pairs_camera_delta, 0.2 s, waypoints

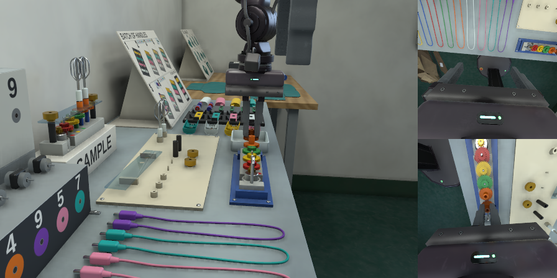R 87 -19 756, -2 96 29, -100 -5 9, 11. L 84 -94 382, -2 96 29, 9 -29 95, 110. Base. Camera 1082, 2 -96 -29

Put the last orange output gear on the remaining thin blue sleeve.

R: position x=+1 y=+4 z=+1 rotation rx=+0.0 ry=+0.0 rz=+0.1 grip=-3 | L: position x=+0 y=+0 z=+0 rotation rx=+0.0 ry=+0.0 rz=-0.1 | base forward=+0 left=+0 turn_left=+0.0
